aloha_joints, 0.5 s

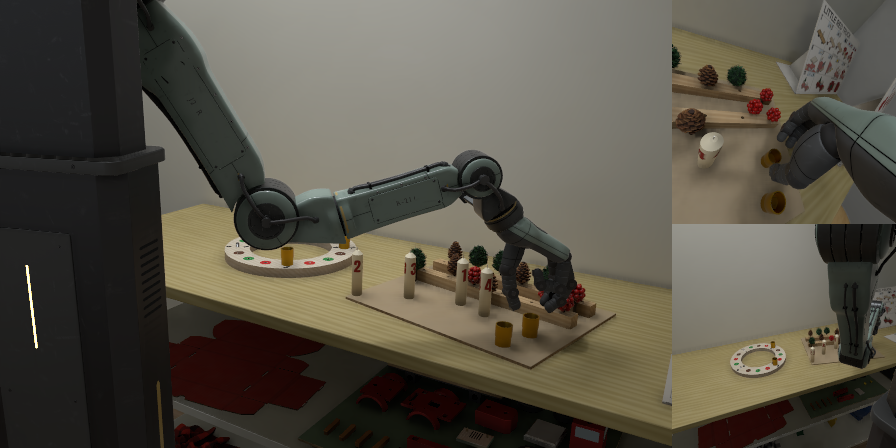R joints 69 23 84 1 -70 -1, 331 -601 73, 0 0 -100, 37 -93 0, 40, tips 19 27 148, 30 86 150, 8 85 150, -13 48 80. Torso joints 647. Base. Camera -813 -559 506, 93 26 -26, 27 -96 1
[1.209, 0.394, 1.470, 0.013, -1.220, -0.013, 0.34, 0.019, 0.027, 0.148, 0.030, 0.086, 0.150, 0.008, 0.085, 0.150, -0.013, 0.048, 0.080, 0.647, 0.000, 0.000, 0.000]

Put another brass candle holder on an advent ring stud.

[1.206, 0.386, 1.442, 0.008, -1.182, -0.009, 0.34, 0.019, 0.027, 0.149, 0.030, 0.086, 0.150, 0.008, 0.085, 0.150, -0.013, 0.048, 0.079, 0.647, 0.000, 0.000, 0.000]
